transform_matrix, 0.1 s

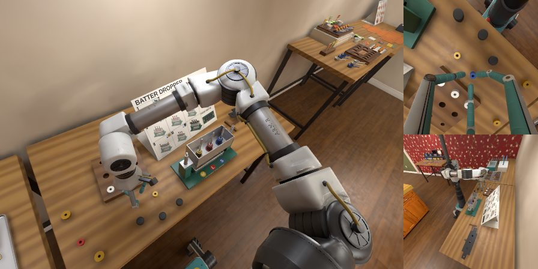R 443 37 930, -1 0 -100, -16 99 0, 30, tips 0 -22 199, 18 11 199, -19 11 199. Base. Camera 159 73 1627, 41 -48 -78, -63 -77 13
matrix: -0.988 -0.157 -0.005 0.443 -0.157 0.988 -0.004 0.037 0.006 -0.003 -1.000 0.930; gripper: 0.030; thumb: 0.000 -0.022 0.199; index: 0.018 0.011 0.199; middle: -0.019 0.011 0.199
base: 0.000 0.000 0.000

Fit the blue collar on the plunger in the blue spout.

matrix: -0.984 -0.175 0.000 0.443 -0.175 0.984 0.002 0.050 0.000 0.002 -1.000 0.912; index: 0.018 0.010 0.199
